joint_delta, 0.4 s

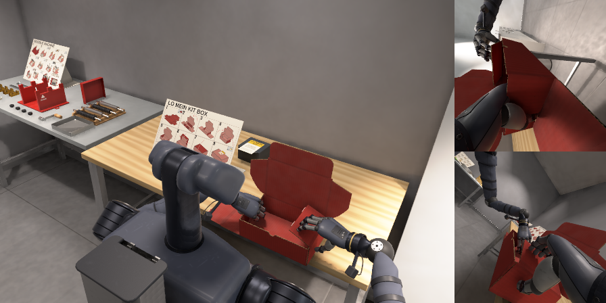R joints 29 47 -24 103 118 -60 -69, 500 -138 888, 22 61 -76, 2 77 63, 68, tips 15 6 125, 22 90 125, 4 87 125, -12 88 122, -28 90 109. L joints 36 35 -37 108 59 -60 -64, 573 96 820, 66 -5 -75, 7 100 0, 0, tips 15 -41 124, 21 -55 125, 4 -53 125, -13 -52 121, -28 -51 110. Torso joints 580. Base. Camera -378 -363 1696, 74 46 -50, 54 -84 2

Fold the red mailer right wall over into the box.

R518501471509454510525499t500500500i499498501m501500500r500500500l500501500 L490501499490501516482500t502480492i499510496m500504498r500501500l500500500 B500500500
